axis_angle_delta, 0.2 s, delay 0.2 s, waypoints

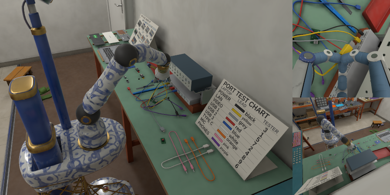R 544 251 958, 19 52 -83, 96 8 26, 0, tips 0 -8 133, 6 3 130, -6 7 133. Base. Camera 26 -916 1722, 27 77 -57, 94 -35 -3

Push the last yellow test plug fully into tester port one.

position: 0.2 3.7 1.3; rotation: 0.07 0.02 -1.00 14.5; gripper: 0.2; thumb: 0.0 1.4 -1.1; index: -1.3 -0.7 -1.1; middle: 1.8 -1.4 -1.8
base: 0.0 0.0 0.0
